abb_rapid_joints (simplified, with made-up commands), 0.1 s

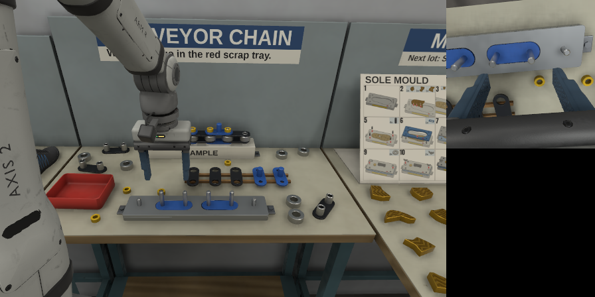R joints 10 5 126 0 49 -11, 429 -65 101, 0 0 -100, -2 100 0, 73. Torso joints 422. Camera -73 -183 457, 87 -1 -50, 0 -100 2
MoveAbsJ [9.9,4.5,126.4,-0.1,48.9,-10.9], v10, fine, tool0;
g_MoveTo 73.1;
Set_torso [421.8];

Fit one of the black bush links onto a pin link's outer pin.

MoveAbsJ [3.7,6.2,122.4,-0.1,51.2,-3.2], v300, fine, tool0;
g_MoveTo 82.1;
